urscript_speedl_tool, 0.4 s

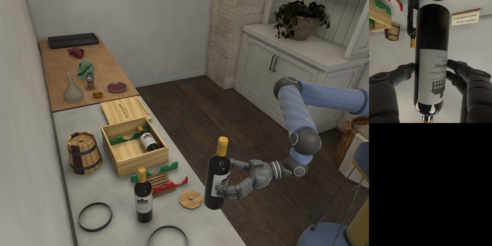R 160 715 656, -97 25 -4, 5 0 -100, 68, tips 0 -46 176, 15 45 178, -15 45 178. Base. Camera 1101, 3 59 81, 100 -5 0

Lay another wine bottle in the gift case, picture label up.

speedl(in_tool([0.000, -0.001, 0.000, 0.00, 0.00, 0.00]), a=5)
rq_move(166)
set_thumb([0.000, 0.000, 0.000])
set_index([0.000, 0.000, 0.000])
set_middle([0.000, 0.000, 0.000])
set_base([0.185, -0.019, 0.001])
